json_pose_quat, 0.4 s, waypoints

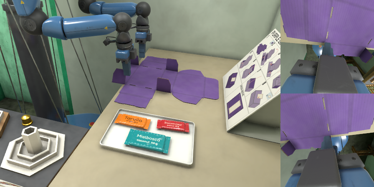R 415 -72 62, 5 12 -99, -3 -99 -12, 0. L 426 144 64, 5 -12 -99, -3 -99 12, 0. Base. Camera 676 -864 483, -20 82 -54, 96 26 4
{"right": {"position": [0.415, -0.072, 0.062], "rotation": [0.060, -0.998, 0.015, -0.026], "gripper": 0.000}, "left": {"position": [0.426, 0.144, 0.064], "rotation": [0.059, 0.998, -0.014, 0.027], "gripper": 0.000}, "base": [0.000, 0.000, 0.000]}

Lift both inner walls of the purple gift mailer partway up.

{"right": {"position": [0.460, -0.184, 0.058], "rotation": [0.019, -0.999, 0.014, -0.026]}, "left": {"position": [0.473, 0.252, 0.056], "rotation": [0.018, 0.999, -0.015, 0.025]}}
